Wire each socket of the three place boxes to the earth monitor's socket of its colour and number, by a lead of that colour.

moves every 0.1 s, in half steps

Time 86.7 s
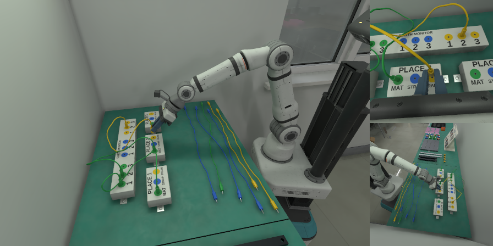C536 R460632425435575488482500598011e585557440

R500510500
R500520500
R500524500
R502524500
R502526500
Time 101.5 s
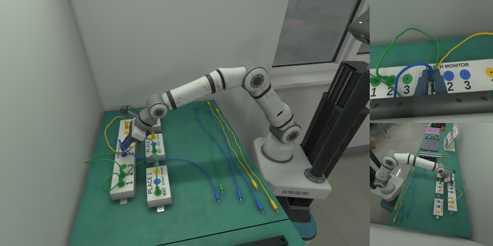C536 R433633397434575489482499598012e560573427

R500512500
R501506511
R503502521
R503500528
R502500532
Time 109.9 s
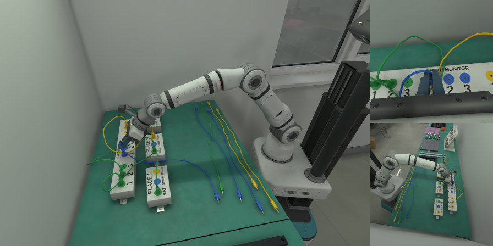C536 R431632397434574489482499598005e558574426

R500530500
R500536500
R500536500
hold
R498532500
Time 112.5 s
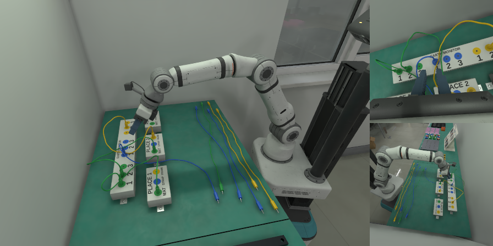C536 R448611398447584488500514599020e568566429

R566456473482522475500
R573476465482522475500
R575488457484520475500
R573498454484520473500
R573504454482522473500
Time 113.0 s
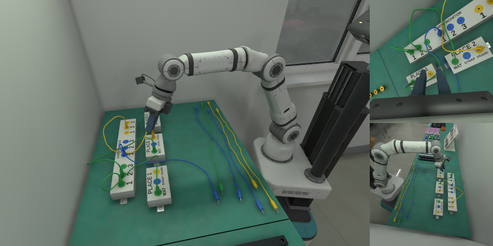C536 R467605388465592482524527593020e575563427

R575506455482522475500
R576504453484520475500
R574506453484520475500
R571508454482522475500
R573510456482522475500
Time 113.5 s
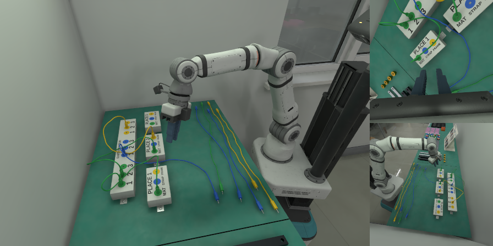C536 R488607375482594472550533580020e583559427

R573512454482520475500
R571516454482520475500
R571520456482522475500
R570526458484522475500
R568532459484520475500
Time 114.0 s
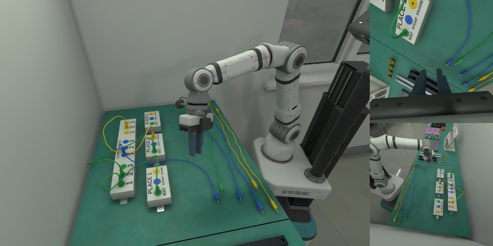C536 R507612363497591459572531562020e592555428

R561540462482520475500
R554550466482522475500
R547560470482522475500
R539568477484520475500
R527576484484520475500
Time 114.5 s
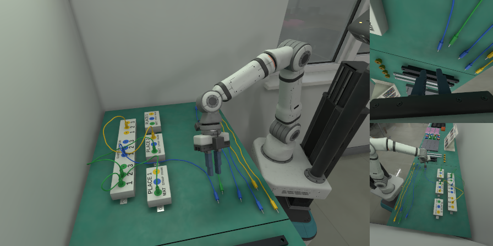C536 R521627354508582443589520542020e595554429

R519580490482522475500
R511574497482522475500
R504562499484522475500
R500546500486518480500
R500528500489512485500
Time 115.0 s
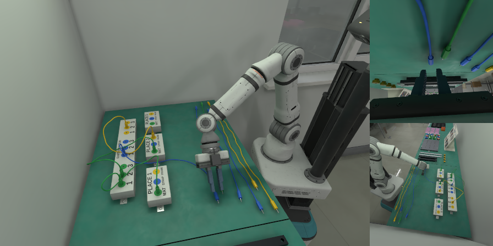C536 R524645352513569429598504521020e588557427

R500514500494508490500
hold
hold
hold
R498508501498498501500
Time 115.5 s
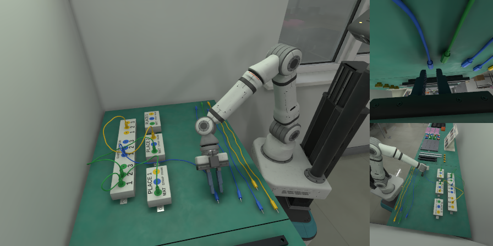C536 R524647352513567427598500518020e587557427

R496516501
R496518501
R500514500
R500510500
R500506500
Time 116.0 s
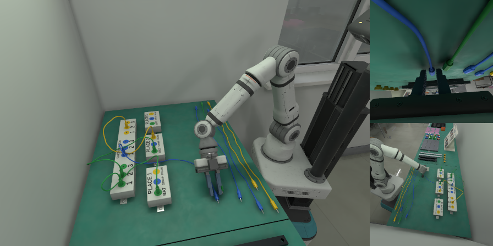C536 R523651352513566426598501519020e584558426

hold
hold
R500500500500500500480
hold
hold
hold
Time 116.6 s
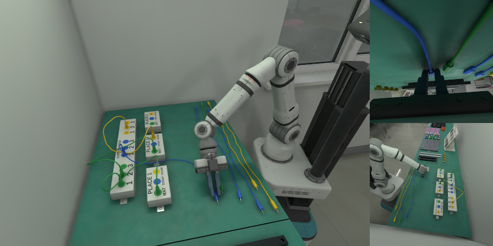C536 R523651352513566426598501519012e584558426

hold
hold
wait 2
R500490500
R498478500
R496460501503496505500
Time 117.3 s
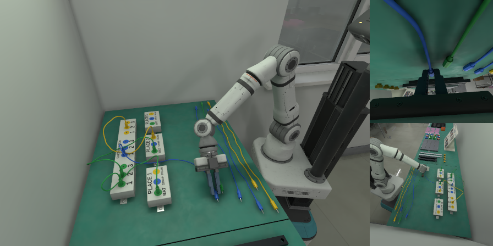C536 R523648353513566426598501519012e585558427

R491444502508492510500
R487434501512486517500
R481432501515480522500
R479434503517478523500
R477436502517478523500
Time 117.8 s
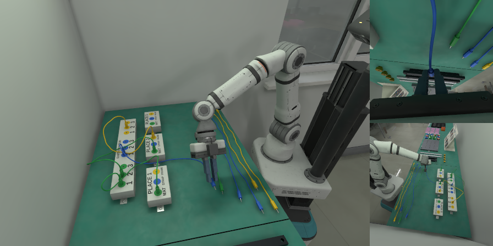C536 R518630353511578438592515535012e591556428

R472436503516480525500
R470438505516480525500
R466442506516478525500
R461446507516478525500
R459450508516478525500
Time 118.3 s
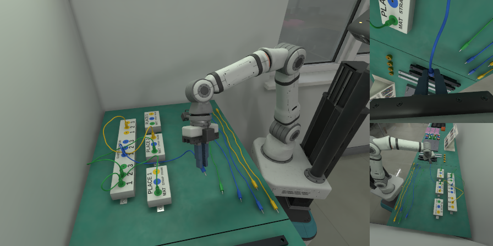C536 R509614355502588453578528556012e590556426

R454454509516478525500
R450462510518480525500
R448468512518480525500
R445474513516478525500
R443482515516478525500
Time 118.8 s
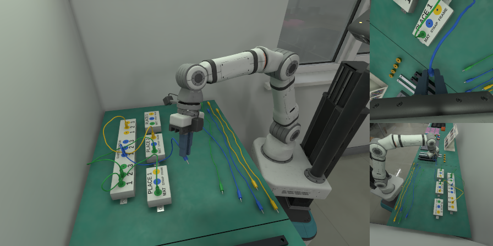C536 R495605359489594467557533575012e583560422

R441490514516480525500
R443494513518480525500
R445502515518478525500
R447508514516478525500
R449518514516480525500
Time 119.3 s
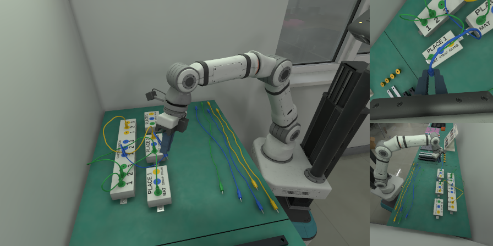C536 R480605362473594479533530590012e577564418

R454526511518480527500
R461536509518478527500
R469544507516478525500
R481550503516480525500
R490554500516480525500
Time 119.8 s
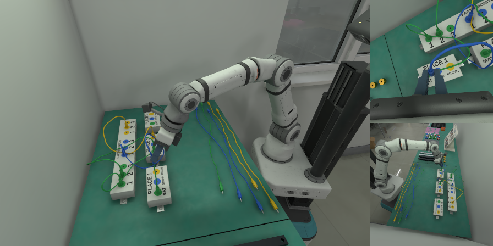C536 R471617364454588487508519598012e577563418

R496556499518478525500
R498558500518478525500
R503550497516478525500
R505538495515480522500
R507526498512484517500
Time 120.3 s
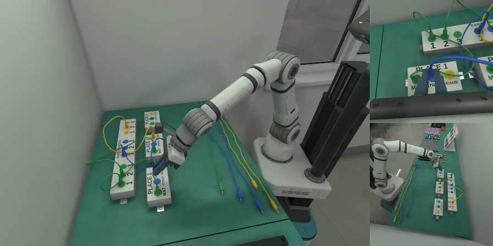C536 R471630364438577489486503599012e582561418

R505516497509490513500
R502506499504496507500
hold
R500500500
hold
R500502500
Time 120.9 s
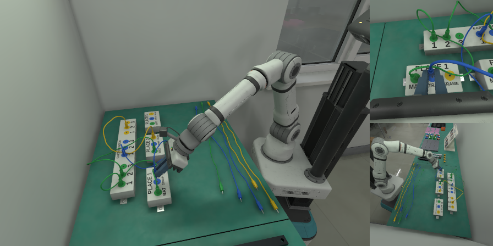C536 R471632363434575489483499599012e583561418

R502508500
R502516500
R500522500
R500524500
R500526500
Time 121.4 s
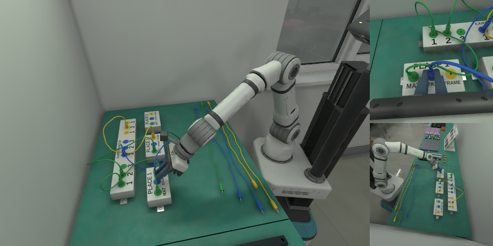C536 R471637363434574489483499599012e582561417

R502528500
R502532500
R502530500501498496500
R500532500
hold
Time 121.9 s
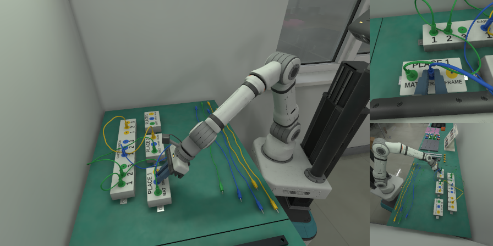C536 R471639363433573488482499598012e582561417

R500516500
R500508500
R500502500
R500498500
hold
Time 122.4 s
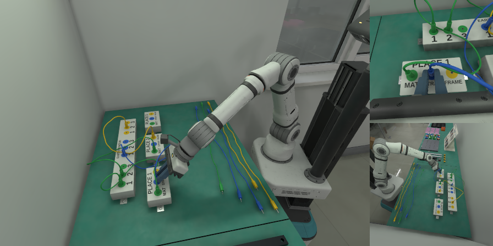C536 R471639363435575489482499598012e582562417

hold
hold
R500496500
hold
R502494500
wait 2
R502498500
hold
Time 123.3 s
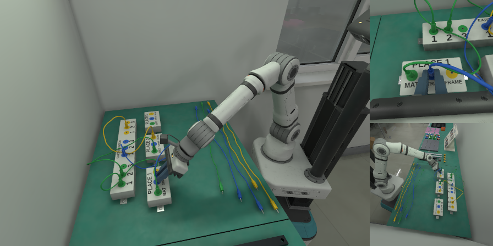C536 R471639363435575489482499598012e582562417

hold
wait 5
R500500500500500500510
R500500500500500500508
hold
hold
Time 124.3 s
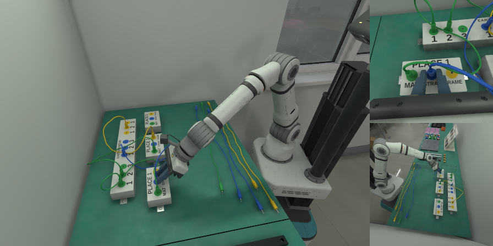C536 R471639363435575489482499598020e582562417

R504496501
R512484503
R522466503
R537442507505498497500
R550420513510494492500
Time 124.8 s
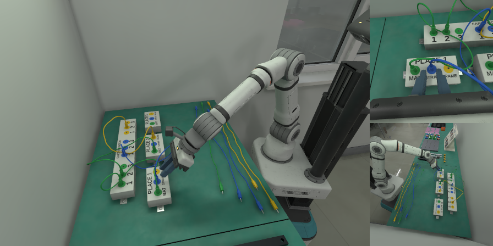C536 R478630365436576490481497598020e587559419

R553408519516488487500
R547410526518484484500
R543416542521482483500
R541426560521482481500
R534448579521482481500
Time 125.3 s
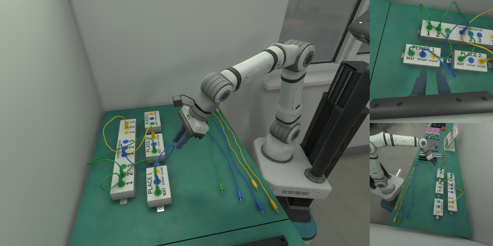C536 R490607376450586495464484592020e597554427

R528472596523482481500
R523488605523484481500
R521498606523484481500
R518504608523482483500
R518506608521482483500
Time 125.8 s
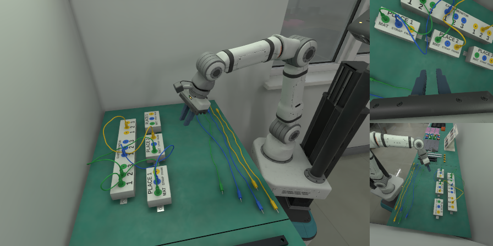C536 R497605404465593506446474580020e602552435

R520508608521484481500
R518510608523484481500
R518510608523482481500
R519508606523482483500
R519510606523482483500
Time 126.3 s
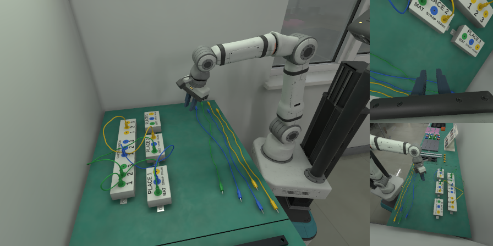C536 R502608433479596521429471563020e605551439

R519512606523482481500
R516514607523484481500
R519516606523484483500
R519518604523482483500
R517518603523482483500
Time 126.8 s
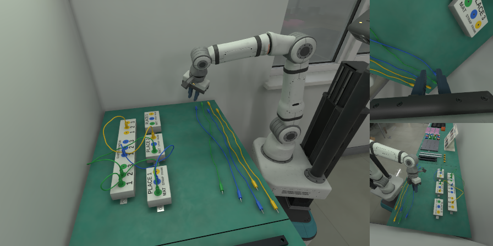C536 R508612461490592537414473544020e605551442

R517522603523482481500
R517526603523482481500
R516534601523482483500
R515542597523482483500
R515552588523482483500
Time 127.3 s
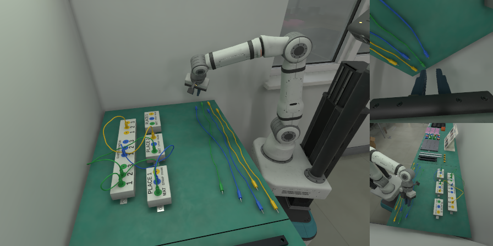C536 R512621488498584554405482524020e603551445

R513564580523482483500
R511578565523482483500
R507586547523482483500
R504580526523480483500
R501564511521482483500
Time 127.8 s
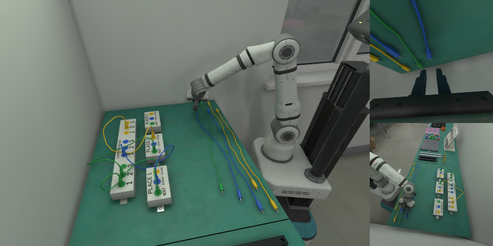C536 R515641501500571570400495505020e595553447

R500542502516486487500
R498526500510492492500
R500510500505496497500
hold
R502500500500500500500
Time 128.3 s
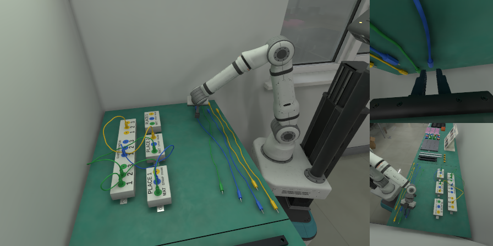C536 R514646502500566575400500499020e590555447

hold
hold
R500500500
R500510500
R500522498498502500500
R500522498
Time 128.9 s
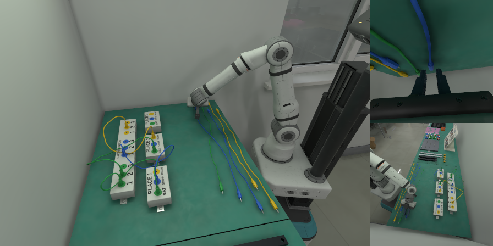C536 R515648501500567575400501500020e588555447

R498516500
R500508500
R500504500
R500502500
R500502500500500500480
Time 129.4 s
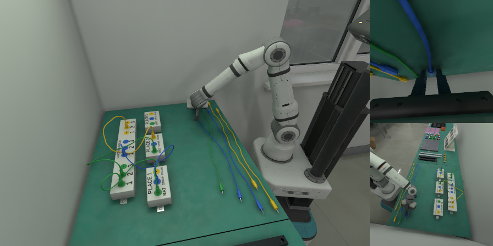C536 R514651501501567574400501500020e587556448

R500500500
hold
hold
hold
hold
R500486500
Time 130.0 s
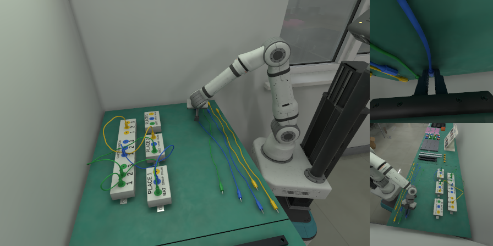C536 R514651501501567574400501500012e587556448

R497466495
R487438486497504503500
R477418476492508508500
R466412465484512513500
R458414454482516516500
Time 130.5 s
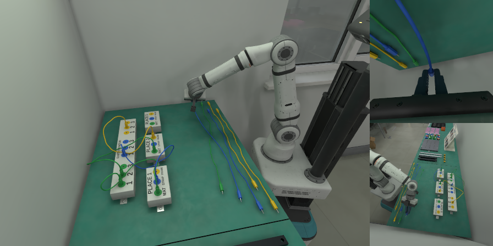C536 R510634496501572570400495506012e593554446

R451422449479520519500
R448430446477520519500
R445440441477518519500
R442448436479518519500
R440454433479520519500
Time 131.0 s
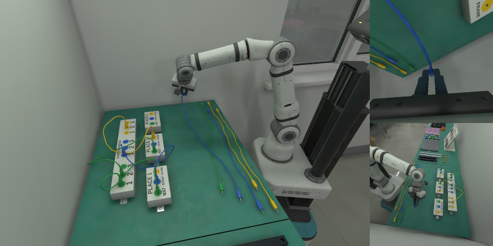C536 R495615480498584553405481526012e588555445

R437460433477520519500
R437468431477518519500
R437472429476518521500
R437476429478520521500
R437482431477520519500
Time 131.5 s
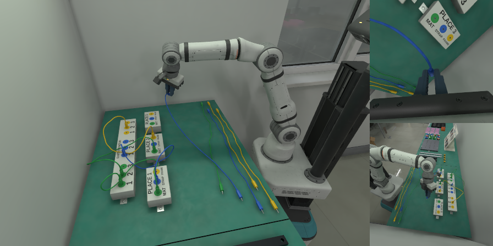C536 R478606461489593535417472548012e576560442

R436486428477518519500
R435488430477518519500
R437492429477518519500
R439496429478518521500
R439498429478518521500
